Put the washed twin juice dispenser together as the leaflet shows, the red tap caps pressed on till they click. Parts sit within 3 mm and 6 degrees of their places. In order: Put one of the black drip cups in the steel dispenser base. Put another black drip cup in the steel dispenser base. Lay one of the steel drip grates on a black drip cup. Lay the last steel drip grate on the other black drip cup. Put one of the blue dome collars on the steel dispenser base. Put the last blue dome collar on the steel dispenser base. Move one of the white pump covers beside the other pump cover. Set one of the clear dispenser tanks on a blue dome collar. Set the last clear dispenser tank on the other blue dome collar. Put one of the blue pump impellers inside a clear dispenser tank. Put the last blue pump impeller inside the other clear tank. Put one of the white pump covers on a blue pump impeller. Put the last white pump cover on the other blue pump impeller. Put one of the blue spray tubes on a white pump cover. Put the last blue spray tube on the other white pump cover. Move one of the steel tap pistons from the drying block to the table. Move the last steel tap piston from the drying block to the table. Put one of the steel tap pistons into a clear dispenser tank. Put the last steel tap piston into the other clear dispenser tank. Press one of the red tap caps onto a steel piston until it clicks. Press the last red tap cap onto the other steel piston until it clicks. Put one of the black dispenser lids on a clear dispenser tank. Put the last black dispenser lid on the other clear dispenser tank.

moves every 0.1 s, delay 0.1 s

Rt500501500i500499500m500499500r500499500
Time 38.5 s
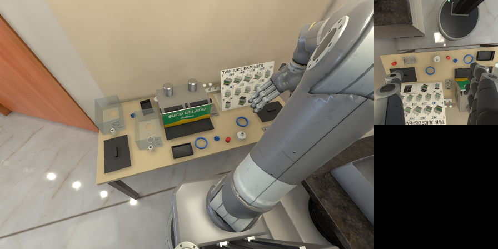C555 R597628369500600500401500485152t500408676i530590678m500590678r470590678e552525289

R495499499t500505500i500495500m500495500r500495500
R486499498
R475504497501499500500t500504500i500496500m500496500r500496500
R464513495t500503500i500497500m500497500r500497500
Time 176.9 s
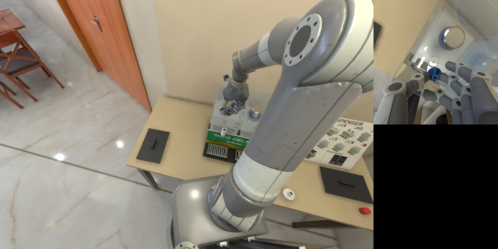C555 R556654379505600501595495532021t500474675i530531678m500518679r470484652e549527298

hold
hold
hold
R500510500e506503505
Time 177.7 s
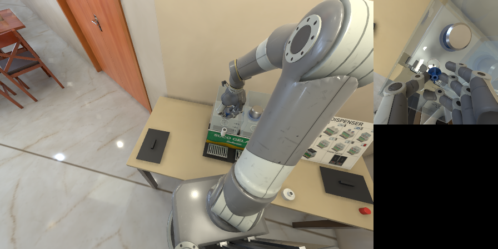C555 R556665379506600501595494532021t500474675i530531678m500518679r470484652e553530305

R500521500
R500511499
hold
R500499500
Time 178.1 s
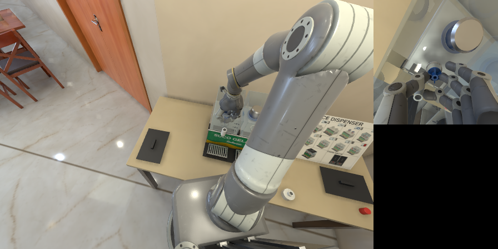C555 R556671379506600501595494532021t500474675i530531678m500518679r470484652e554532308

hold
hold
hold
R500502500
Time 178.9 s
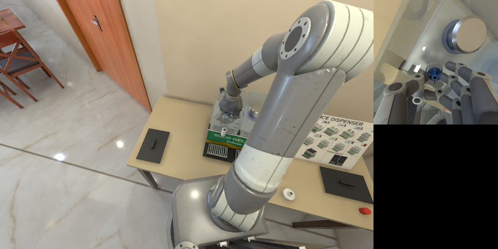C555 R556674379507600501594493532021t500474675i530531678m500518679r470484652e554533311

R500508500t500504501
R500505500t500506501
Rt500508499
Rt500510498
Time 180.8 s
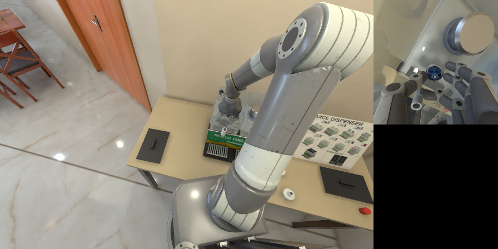C555 R556676380507600502594493532037t500469676i530531678m500529678r470484652e555534312

R501477499
R501464497500499500500
R502455495500496500500
R505451492500493500500
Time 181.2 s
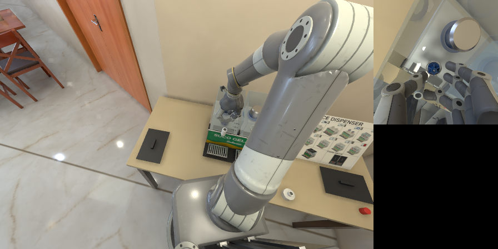C555 R557664379507600502594493534037t500469676i530531678m500529678r470484652e551528302

R508451487499490500500
R512454480499485500500
R516459474499479500500
R518470469499475501500
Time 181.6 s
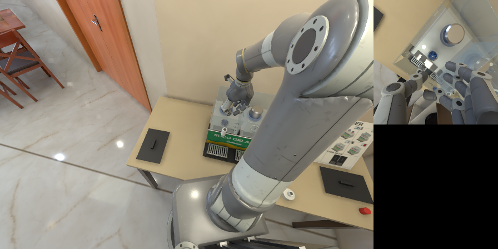C555 R561643372507600504585492551037t500469676i530531678m500529678r470484652e542523283

R520481468499474501500
R521491468499473500500
R520498468499472500500
R520504468499471500500
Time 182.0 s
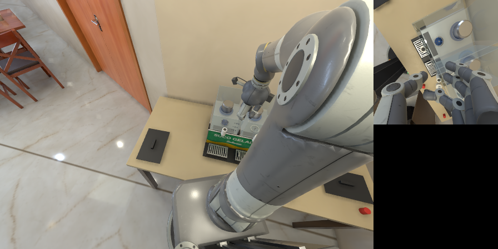C555 R570636358504600506558493581037t500469676i530531678m500529678r470484652e533521271

R520509469499471500500
R519514469499472500500
R519518470499472500500
R518521471499471499500
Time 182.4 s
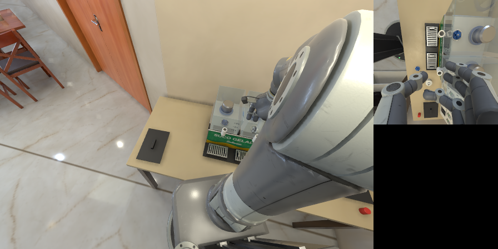C555 R578641344501600507517493598037t500469676i530531678m500529678r470484652e532521268

R518524472499471499500
R517528473499471500500
R517531473500471500500
R517533474500472499500
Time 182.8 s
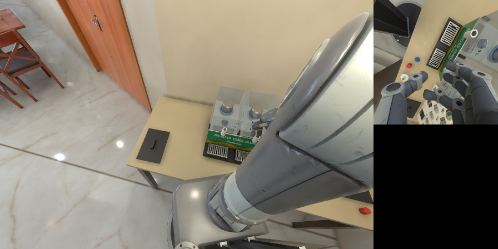C555 R586652331498600506472494596037t500469676i530531678m500529678r470484652e537521271

R516536475499472499500
R515540476499472499500
R516543477500472499500
R514545479500474499500e544511521
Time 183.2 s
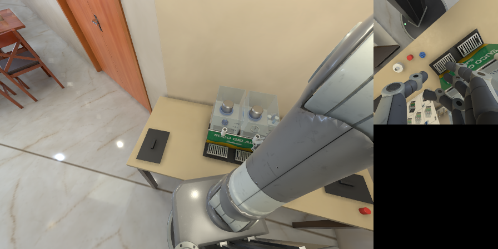C555 R594670320496600504434494575037t500469676i530531678m500529678r470484652e551523281

R512546481500476499500
R511547484500479499500
R509549486500481499500
R507549489500485499500
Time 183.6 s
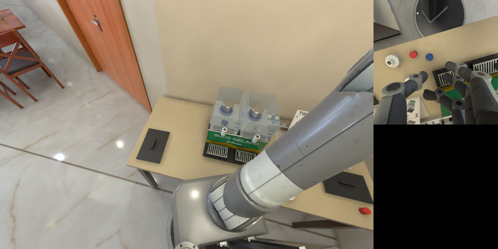C555 R599691312495600503412494548037t500469676i530531678m500529678r470484652e575532289

R505547492500489499500
R503537496500493499500
R501526499
R500513500
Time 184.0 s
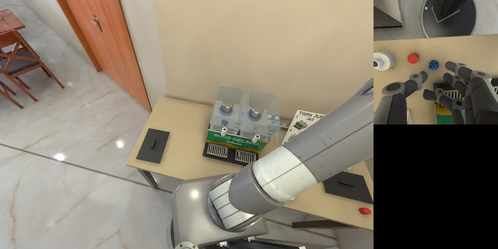C555 R601710309495600502406494534037t500469676i530531678m500529678r470484652e591545296

hold
hold
hold
R500510501
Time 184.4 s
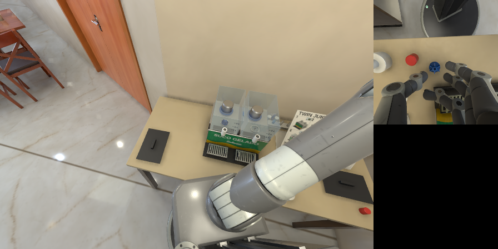C555 R601712309495600502406495534037t500469676i530531678m500529678r470484652e592545296

R500520501
R500523500
R500521500
R500516500
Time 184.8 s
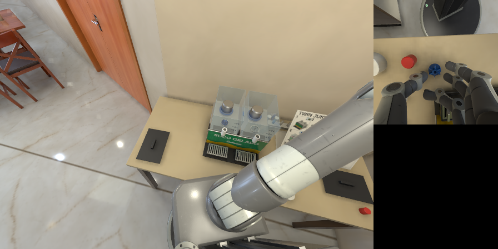C555 R601720309495600502406495534037t500469676i530531678m500529678r470484652e599554301

R500511500500499500500
R500505500
hold
R500500500
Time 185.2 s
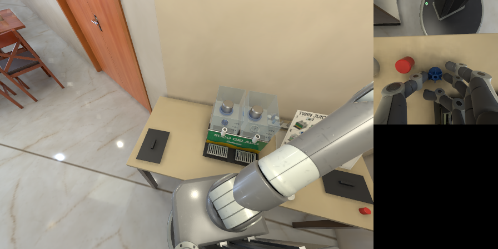C555 R601724309495600502406495533036t500469676i530531678m500529678r470484652e601556302

hold
Rm500492500
Rt500508500m500491500
Rt500511500m500491500
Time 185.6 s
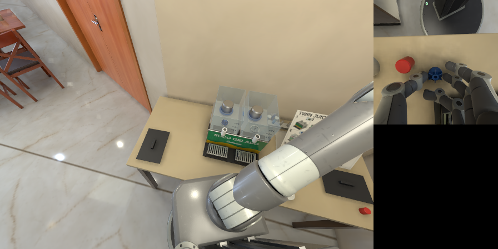C555 R601724309495600502406495533030t500470676i530531678m500523679r470484652e602556302

Rt500507500m500490499
Rm500489498
Rt500503499m500489497
R500501500t500503498
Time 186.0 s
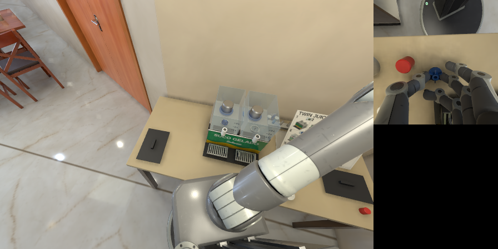C555 R601724309495600502406495533022t500474677i530531678m500519679r470484652e601556302

Rt500505497
Rt500506496
Rt500508495
hold
hold
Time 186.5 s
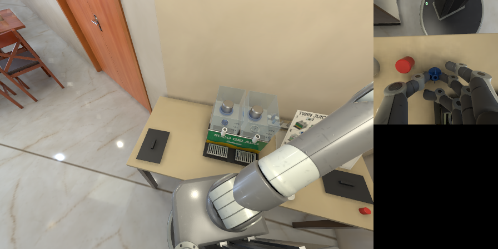C555 R601724309495600502406495533021t500475674i530531678m500519679r470484652e602556302

hold
R500490500500501500500
R500477500500502500500
R500463499500507500500
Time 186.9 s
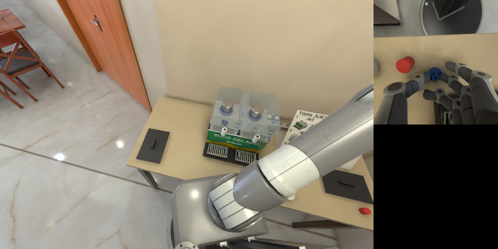C555 R601721309495600502406495534020t500475674i530531678m500519679r470484652e598552299

R500454498500512500500
R500449498500518500500
R499447500500522500500e446461480
R499447502500526501500e441466484
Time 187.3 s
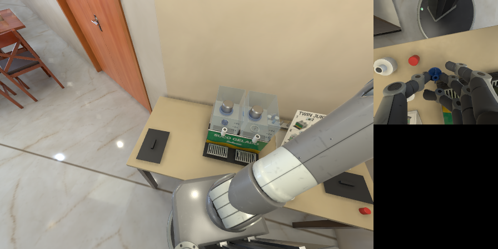C555 R601700308496600503416495554020t500475674i530531678m500519679r470484652e578534290

R499448505500528501500e442473483
R499451507500529501500e447479481
R499453509500530501500e454485480
R500456513499530501500e462489480
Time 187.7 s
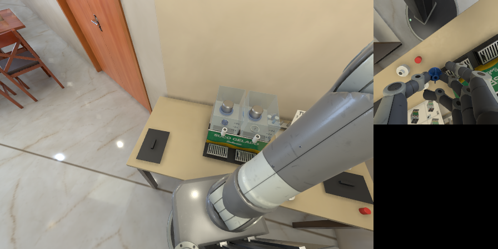C555 R601677311498600505446494584020t500475674i530531678m500519679r470484652e554524281

R500459516499530501500
R499462519500529501500
R499464521500529500500
R499467524500530500500
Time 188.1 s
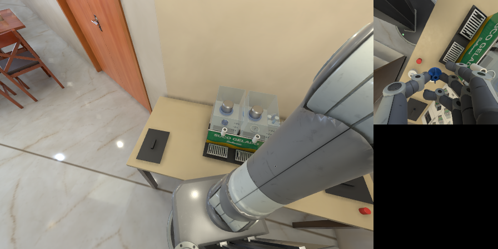C555 R600659318500600506489494599020t500475674i530531678m500519679r470484652e541521273

R499469527500530501500
R498471530500529501500
R498474533500529500500
R498477535500529500500
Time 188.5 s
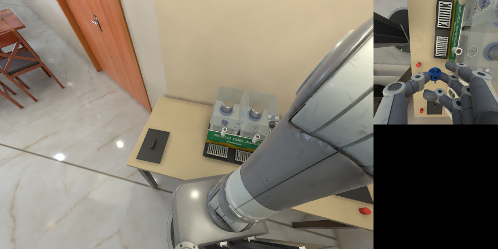C555 R599645330502600505534495594020t500475674i530531678m500519679r470484652e538521271

R498481538500529501500
R498485541500529501500
R498490543501529500500
R498499545501529499500
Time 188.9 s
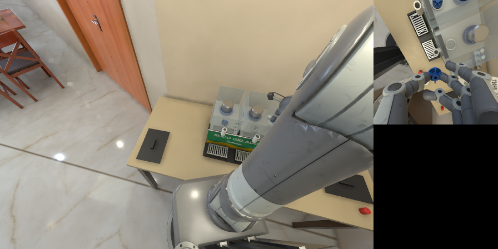C555 R598637348503600503572495569020t500475674i530531678m500519679r470484652e543522279

R497510546501528500500
R498525540501523500500
R499536529501516500500
R499534515501509500500
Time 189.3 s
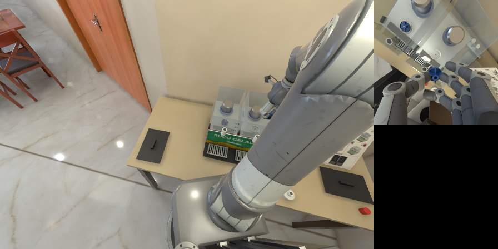C555 R597645366505600501593495537020t500475674i530531678m500519679r470484652e552526294

R500525505
R500513500e506503503
R500504499e503500498
Re501499498
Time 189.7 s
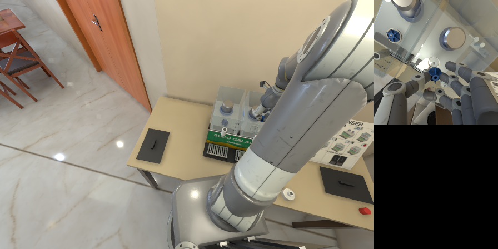C555 R597654369505600502595495532020t500475674i530531678m500519679r470484652e555528297

hold
hold
R500510499501500498500
R499520499501500497500
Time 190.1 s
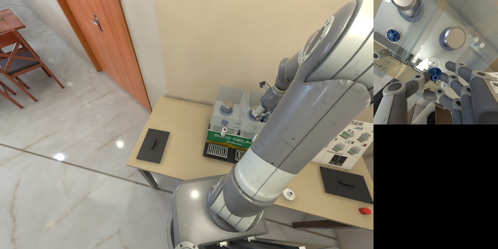C555 R597654369505600502594494532020t500475674i530531678m500519679r470484652e555528298

R498527500501500497500
R499529500501500497500
R499526500
R499521500
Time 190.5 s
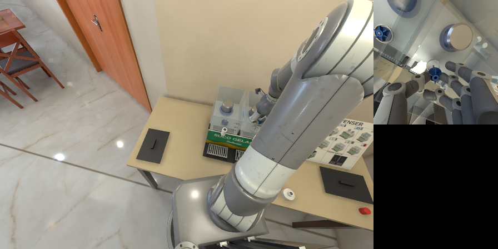C555 R597667369509600503594490532020t500475674i530531678m500519679r470484652e557531303

R500512500
hold
hold
hold
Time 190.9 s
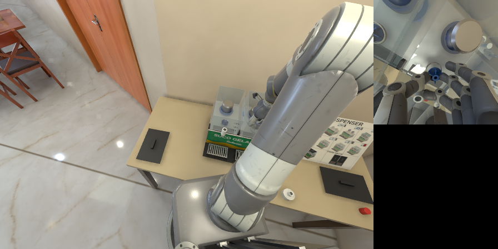C555 R597671369510599504594490532020t500475674i530531678m500519679r470484652e558532305

hold
R500503500
R500506499500500499500
R500508499
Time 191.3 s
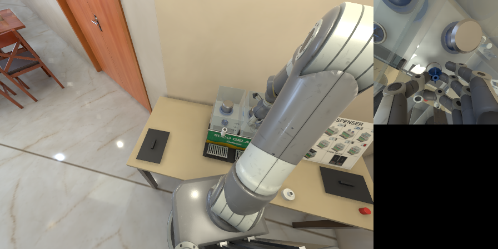C555 R597672369510599504594490532020t500475674i530531678m500519679r470484652e559532306

R500509500
R500510500
R500508500t500500503
R500504500t500501504
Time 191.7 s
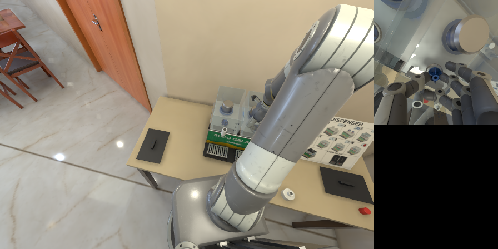C555 R597676369510599503594489532020t500475674i530531678m500519679r470484652e560533308

Rt500504504
Rt500506503
Rt500506501
Rt500492501m500508500
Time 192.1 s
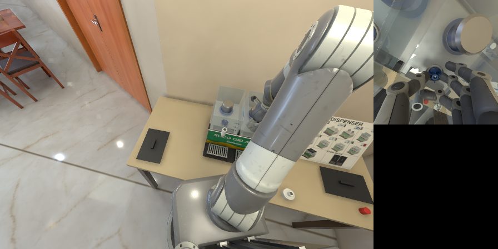C555 R597676369510599504594489532021t500475679i530531678m500519679r470484652e560533308

Rt500489498m500507499
Rt500492497m500506499
Rt500492496m500506500
Rt500491497m500503501
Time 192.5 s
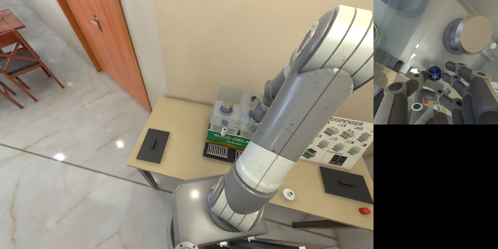C555 R597677369510599503594489532034t500468677i530531678m500525678r470484652e560534308

Rt500497500
Rt500501502
Rt500505503m500499500
Rt500505501m500500499
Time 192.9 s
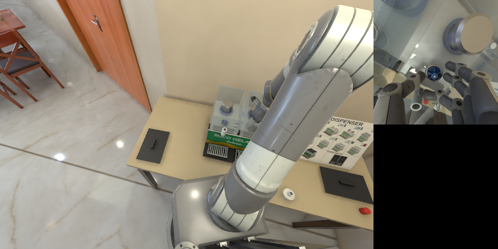C555 R597676369510599504594489532041t500464676i530531678m500528679r470484652e560533308

hold
Rt500502499
hold
hold
R500490500
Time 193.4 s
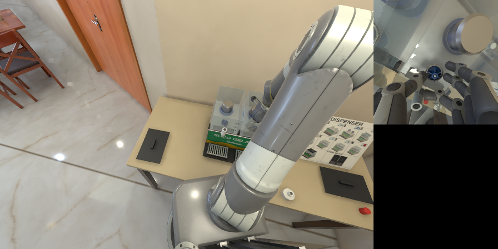C555 R597676369510599504594489532036t500468677i530531678m500528678r470484652e560533308

R501478500
R501468499
R501462499t500501500
R503456496
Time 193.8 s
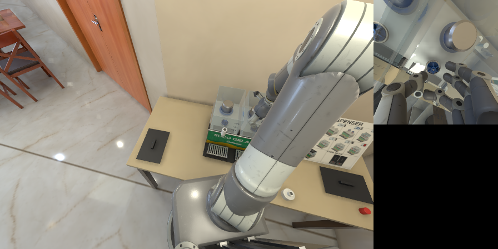C555 R597663369511599504594489532036t500469676i530531678m500528678r470484652e555529301

R508453491
R515455483499499501500
R522461476
R528471469499498501500
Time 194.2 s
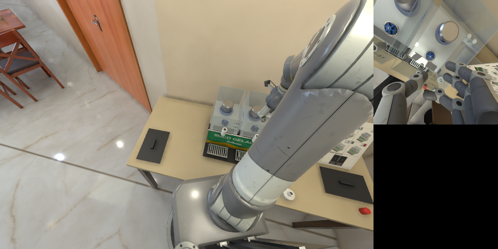C555 R604643362510599504594489533035t500469676i530531678m500528678r470484652e549524288

R532481464499498501500
R534493463499498502500
R534504463
R533517464499499501500
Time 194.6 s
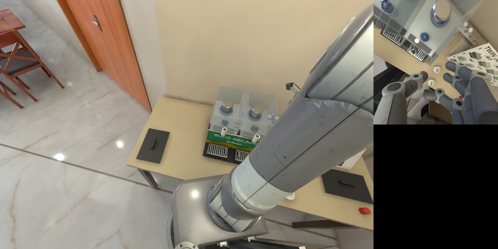C555 R618640345508600504593492536035t500469676i530531678m500528678r470484652e550523283

R529526466499498501500
R525534471
R522540476499499500500e526508508
R518544480
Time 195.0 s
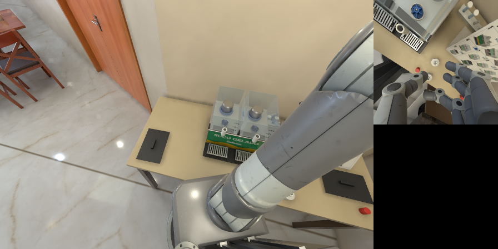C555 R630654332506600502592494539035t500469676i530531678m500528678r470484652e560526286

R515546482500499500500
R512548487
R510550490
R507551492
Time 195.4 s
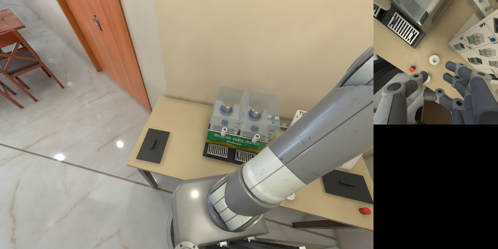C555 R636676325505600502592494539035t500469676i530531678m500528678r470484652e574533293

R505551494
R503551497500499500500
R502548499
R500537499
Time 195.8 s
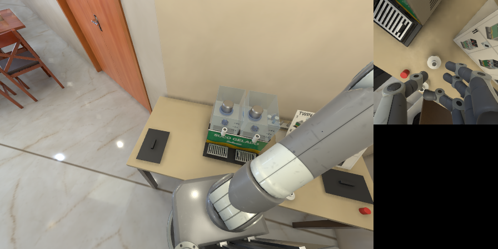C555 R638698323504600502591495540035t500469676i530531678m500528678r470484652e589544300

R499524500
R500512500
hold
hold
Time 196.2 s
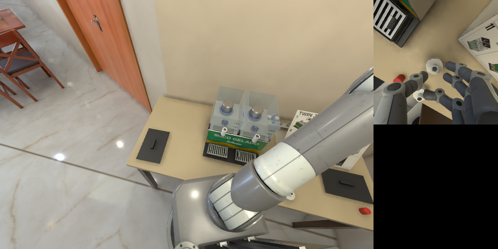C555 R638705323505600502591495540035t500469676i530531678m500528678r470484652e593549302

hold
R499508500
R500518500
R500521500
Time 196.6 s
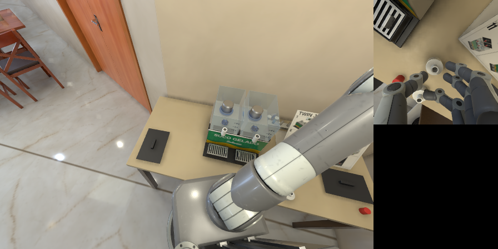C555 R638709323505600502591495540035t500469676i530531678m500528678r470484652e596551303

R500519500
R500515500
R499510500
R500505500
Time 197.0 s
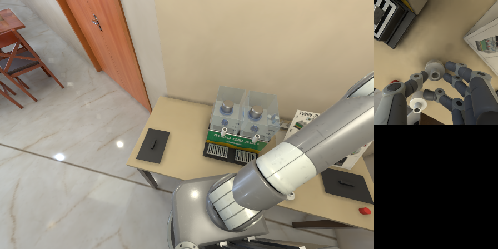C555 R638716323505600502591495540035t500469676i530531678m500528678r470484652e599556305

hold
hold
Rt500506499m500492500
Rm500490499
Rm500489498
